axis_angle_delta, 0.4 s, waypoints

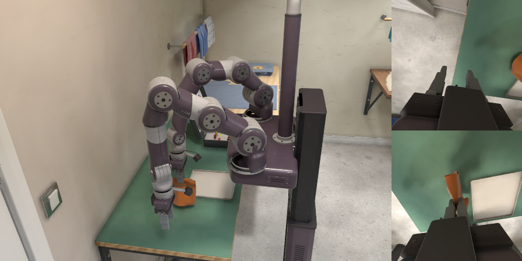R 366 30 146, 0 -3 -100, 3 -100 3, 9. L 338 302 159, -1 0 -100, 4 -100 0, 48. Base. Camera -45 1204 1040, 24 -85 -47, -97 -24 -6

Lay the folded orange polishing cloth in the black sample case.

right position: 0.0 -0.3 0.5; rotation: -0.57 0.62 0.54 0.1; gripper: 0.5
left position: 0.1 0.1 0.0; rotation: -1.00 0.07 0.06 0.7
base: 0.0 0.0 0.0
